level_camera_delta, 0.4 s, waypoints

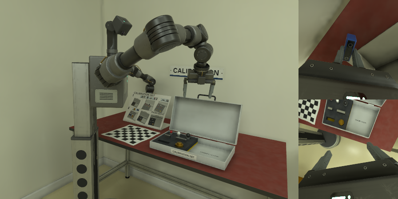R 237 151 960, 2 94 34, 100 0 -6, 110. L -4 469 1978, -8 100 -1, -3 -1 -100, 25. Base. Camera 553, 1 19 98, 100 -3 0

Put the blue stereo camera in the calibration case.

R500500499 L602430427497549488490 B500500500
